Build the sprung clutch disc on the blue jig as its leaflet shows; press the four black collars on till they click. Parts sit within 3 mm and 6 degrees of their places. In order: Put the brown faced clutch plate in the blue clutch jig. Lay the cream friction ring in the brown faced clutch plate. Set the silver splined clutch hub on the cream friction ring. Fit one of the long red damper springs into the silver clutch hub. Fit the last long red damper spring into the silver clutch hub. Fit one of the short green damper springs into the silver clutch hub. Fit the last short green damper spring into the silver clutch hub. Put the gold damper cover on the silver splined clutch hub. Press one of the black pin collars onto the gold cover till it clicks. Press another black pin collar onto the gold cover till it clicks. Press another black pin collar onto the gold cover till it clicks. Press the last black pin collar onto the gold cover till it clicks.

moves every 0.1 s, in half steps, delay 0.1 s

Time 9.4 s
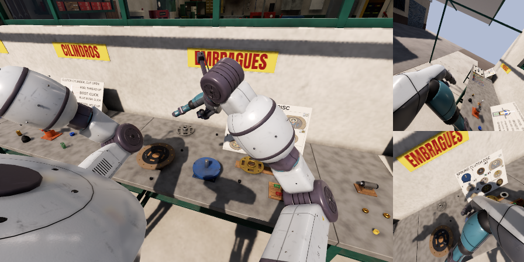C535 R490585396429564530566544561085t521486652i522629653m509554593e579624331 L323549386479556580597501525086t521514652i522371653m509445593e426606384

L483464523502510524500e442530506
L484462525503512526500e437534505
L487460527501512527500e431534503
L488458529500514530500e428534500
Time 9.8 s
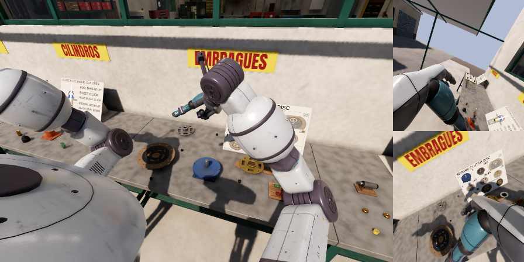C535 R490585396429564530566544561085t521486652i522629653m509554593e579624331 L320541391476552582597517518086t521514652i522371653m509445593e414612385

L492460532498516530500e422540499
L495460532497518533500e418536494
L500462534496518534500e416538491
L504464537494520535500e416536488
